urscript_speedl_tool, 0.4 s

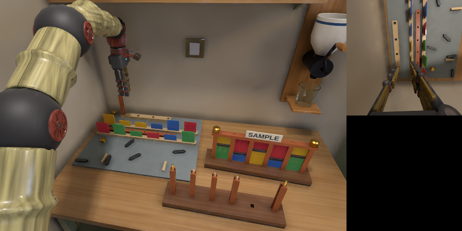R -231 464 888, 1 100 4, -19 4 -98, 34. Base. Camera 1490, -1 57 82, 100 2 0

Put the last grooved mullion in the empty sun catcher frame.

speedl(in_tool([-0.129, -0.104, 0.024, 0.03, 0.00, 0.00]), a=5)
rq_move(188)
set_base([0.000, 0.000, 0.000])
